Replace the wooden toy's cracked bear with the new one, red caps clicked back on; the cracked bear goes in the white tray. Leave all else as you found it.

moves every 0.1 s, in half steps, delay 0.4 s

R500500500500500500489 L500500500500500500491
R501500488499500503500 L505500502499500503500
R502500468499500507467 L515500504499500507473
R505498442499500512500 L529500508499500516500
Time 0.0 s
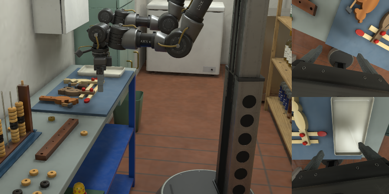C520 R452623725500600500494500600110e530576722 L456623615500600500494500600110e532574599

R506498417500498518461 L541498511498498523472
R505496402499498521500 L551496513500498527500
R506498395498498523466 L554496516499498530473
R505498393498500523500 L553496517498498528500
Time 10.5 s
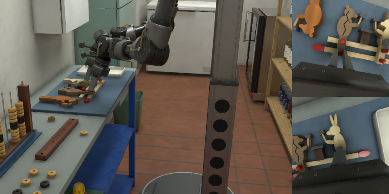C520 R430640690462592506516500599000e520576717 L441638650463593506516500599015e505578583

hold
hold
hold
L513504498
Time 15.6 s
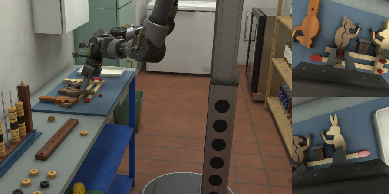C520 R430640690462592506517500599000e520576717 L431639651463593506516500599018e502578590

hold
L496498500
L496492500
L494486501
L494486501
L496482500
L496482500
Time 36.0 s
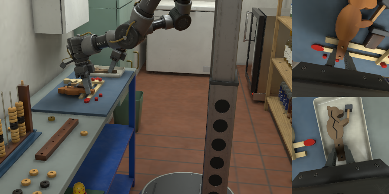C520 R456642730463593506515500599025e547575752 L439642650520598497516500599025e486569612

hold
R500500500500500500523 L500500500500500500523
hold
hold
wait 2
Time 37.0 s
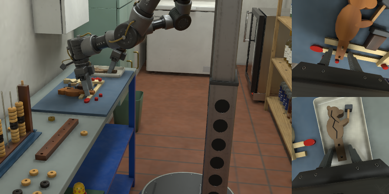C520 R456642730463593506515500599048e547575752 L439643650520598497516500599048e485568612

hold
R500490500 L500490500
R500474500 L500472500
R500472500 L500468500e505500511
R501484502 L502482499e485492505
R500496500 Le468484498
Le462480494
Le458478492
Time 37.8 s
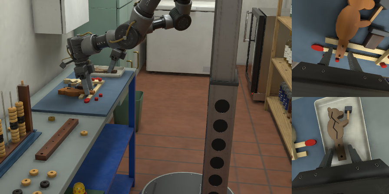C520 R456639730463593506515500599048e547575751 L439640650520598497516500599048e487569613

Le457474490
L500498500e457472490
Le457472490
Le458474492
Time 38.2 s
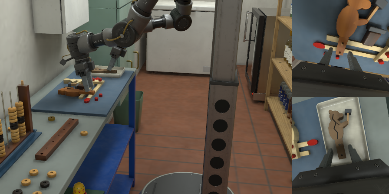C520 R456638730463593506515500599048e547575751 L439639650520598497516500599048e482566612

Le461472492
Le465472493
Le469472495
Le471474496
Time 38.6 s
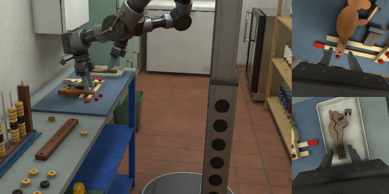C520 R456638730463593506515500599048e547575751 L439639650520598497516500599048e473561610

Le472476498
Le472476498
L499500498e475476499
Le478476500
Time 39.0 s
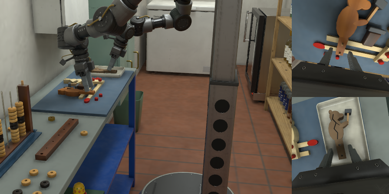C520 R456638730463593506515500599048e547575751 L439639650520598497516500599048e466556608

Le479476502
L500498500e479474502
Le479474502
Le479474502
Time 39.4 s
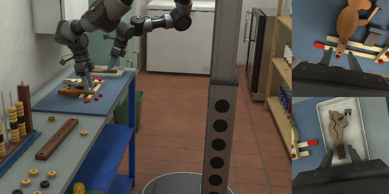C520 R456638730463593506515500599048e547575751 L439639650520598497516500599048e461551608

Le479474503
Le480472505
Le480472505
R502492499500500500513 L500494500e479472499
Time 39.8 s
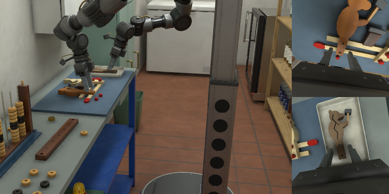C520 R456638730463593506515500599048e547575751 L439639650520598497516500599048e456545608

R510466497502500504500e514500506 L503472496502498504500e475474472
R521444497503500510540 L505456491503500510496
R537438493503500516540 L510468480503500521500
R546444489502500521540 L515490472503500530493
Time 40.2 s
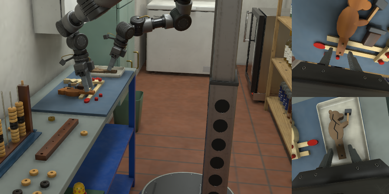C520 R456638730463593506515500599048e547575751 L439639650520598497516500599048e452540609

R545460491501500520528 L521502470505500533500
R531476496503500514500 L518502473506500535497
R515490499502500508500 L517504472507500537500
L516504470506500535497
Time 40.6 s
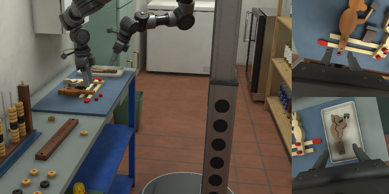C520 R461627729455589508515499599089e556572759 L440632647510600498516500599041e448537594

L518504469505500533500
L516502474506500530500
L514500482504500522500e524522462
L508500489503500514500e520520472
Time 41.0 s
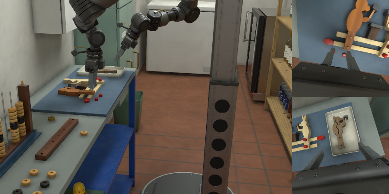C520 R467622728448585508515500599110e559567767 L444633642487599502516500599038e450539584

L504500494
hold
hold
hold
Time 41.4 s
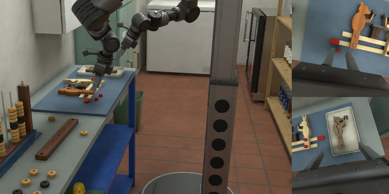C520 R467622728448585508515500599110e559567768 L447633637466594506516500599035e454544575

L500504500
L500518500501500502500
L500534500
L502544499499500503500
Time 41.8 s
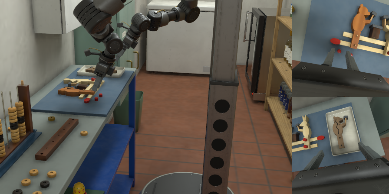C520 R467622728448585508515500599110e559567768 L447633636464593506516500599035e455545573

L501544502
L501536502
L501522502
L502510499
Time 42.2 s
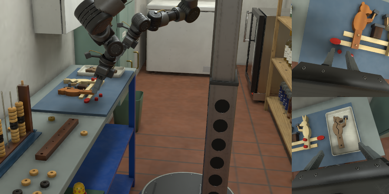C520 R467622728448585508515500599110e559567768 L447637636463593506516500599035e456546573

hold
hold
L500500500500500500465
hold
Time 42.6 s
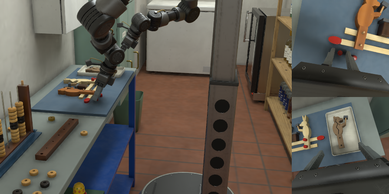C520 R467622728448585508515500599110e559567768 L447644636462592506516501599035e458549575

hold
hold
hold
hold
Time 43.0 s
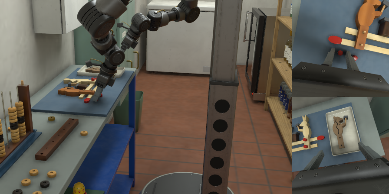C520 R467622728448585508515500599110e559567768 L447645636462592506516500599035e458549574

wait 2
L500484500e493490499
L498466501e490486494
L495452503e490486494
L487448511e489488501
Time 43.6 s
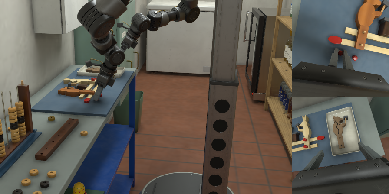C520 R467622728448585508515500599110e559567768 L447645636462592506516500599015e458549575

L468462529500500500500e486490522
L450486549e483490544
L443500557499500498500
L446502553
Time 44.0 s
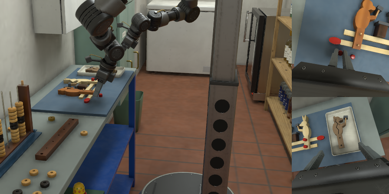C520 R467622728448585508515500599110e559567768 L447639636462592506516500599015e456546574

L458502541
L473502527
L486500511
hold
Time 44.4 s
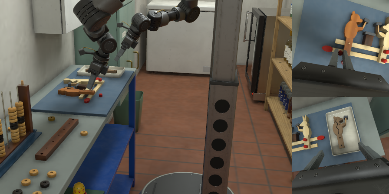C520 R467622728448585508515500599110e559567768 L437634646463593506516500599015e453544584

L500500500
hold
hold
L503506501
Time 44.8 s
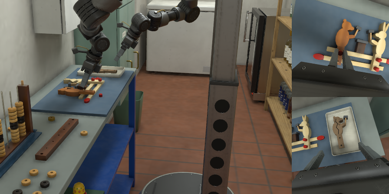C520 R467622728448585508515500599110e559567768 L432635651463593506516500599015e453544588

L503512501
L503514501
L502514499
L502514499
L500514500502502499500
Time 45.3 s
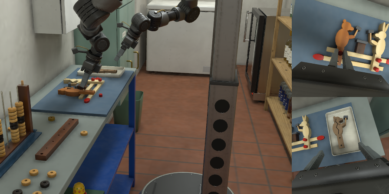C520 R467622728448585508515500599110e559567768 L432635651463593506516500599015e453544588

L500514500
L499514498e498500505
hold
L500508500
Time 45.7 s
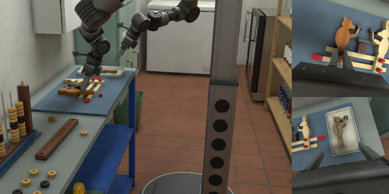C520 R467622728448585508515500599110e559567768 L432638651463593506516500599015e454545588

L500502500
L500494500
hold
L500494500
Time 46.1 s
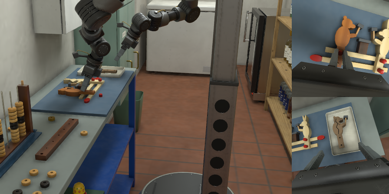C520 R467622728447585508515500599110e559567768 L432639651463593507517499599015e453545589

hold
hold
hold
L500502500
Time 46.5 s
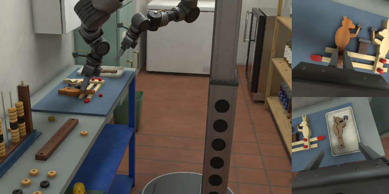C520 R466622728448585508515500599110e559567768 L432639651464593507517500599015e453545588

L502504499
L502504499
L500500500500500500519
L500500500
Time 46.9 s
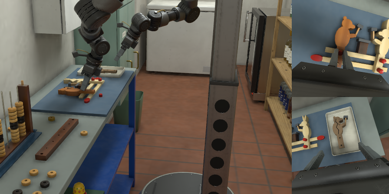C520 R467622728448585508515500599110e559567768 L432639651464593506517500599015e453545589

hold
hold
L499496498
L502482499
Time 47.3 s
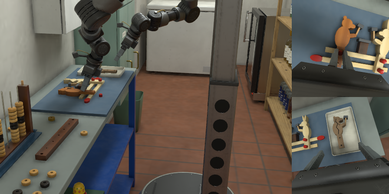C520 R467622728448585508515500599110e559567768 L432639651464593507517500599017e453545589

L506468499
L524466495
L547472491500498500500e503504488
L570486488e518522487
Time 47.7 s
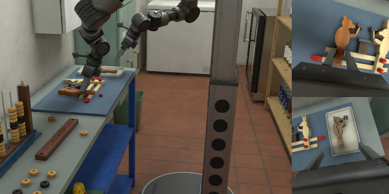C520 R467622728448585508515500599110e559567768 L432639651464593507517500599034e453545588

L575500486e537542480
L565506486498500501500e545550478
L544506490e540540482
L522504496e522522491
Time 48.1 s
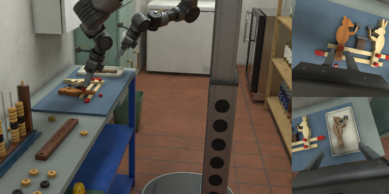C520 R467622728448585508515500599110e559567768 L439632650463593507516499599034e454546585

hold
hold
hold
hold
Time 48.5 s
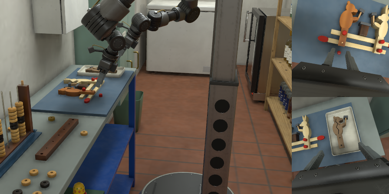C520 R467622728448585508515500599110e559567768 L451633647463593506516500599034e462554581

L500518500
L500536500
L500546500
L499544503
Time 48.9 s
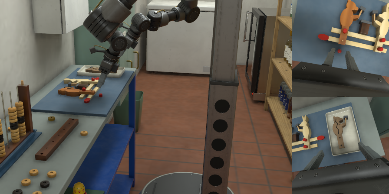C520 R467622728448585508515500599110e559567768 L451633648463593506516500599034e462554581

L499534503
L500520500
L499510498
hold
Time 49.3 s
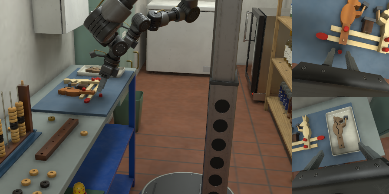C520 R467622728448585508515500599110e559567768 L451639648463593506516500599034e462554582

L500500500
L500500500500500500466
hold
L503500501
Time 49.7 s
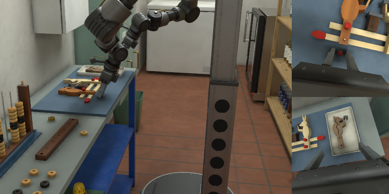C520 R467622728448585508515500599110e559567768 L451645648463593506516500599034e462555583

hold
hold
hold
hold
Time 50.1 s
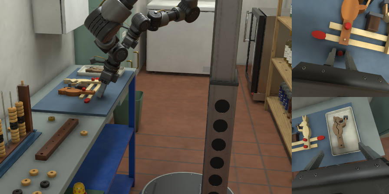C520 R467622728448585508515500599110e559567768 L451645648463593506516500599015e462555583

hold
L499486498e495494498
L497468499e493492495
L494454501e496496493
L488450503e497498495
L470464506e490490503
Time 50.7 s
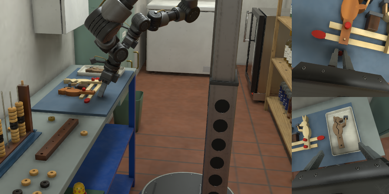C520 R467622728448585508515500599110e559567768 L451644648463593506516500599015e462554582

L455484509e482484509
L455498509e483484511
L466502508
L482502504503500501500
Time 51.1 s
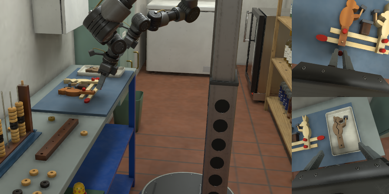C520 R467622728448585508515500599110e559567768 L449635648463593506516500599015e461554581

hold
hold
hold
hold
